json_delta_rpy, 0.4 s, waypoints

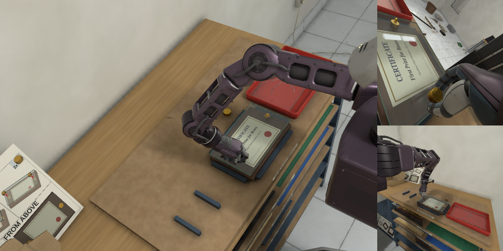R 437 -40 69, 0 1 -100, -89 -45 0, 34, tips 13 16 105, 20 62 105, 5 63 106, -8 35 54, -18 33 50. Base. Camera 17 500 1089, 47 -43 -77, -79 -59 -15

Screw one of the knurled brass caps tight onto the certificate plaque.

{"arm": {"position": {"x": 1.2, "y": -2.0, "z": 0.7}, "rotation": {"roll": -0.5, "pitch": -0.1, "yaw": 49.4}, "thumb": {"thumb_x": -0.1, "thumb_y": -0.7, "thumb_z": 0.0}, "index": {"index_x": 0.0, "index_y": 0.1, "index_z": 0.0}, "middle": {"middle_x": 0.0, "middle_y": 0.4, "middle_z": 0.1}, "ring": {"ring_x": 0.0, "ring_y": -1.0, "ring_z": 1.3}, "little": {"little_x": 0.2, "little_y": 0.0, "little_z": 0.1}}}
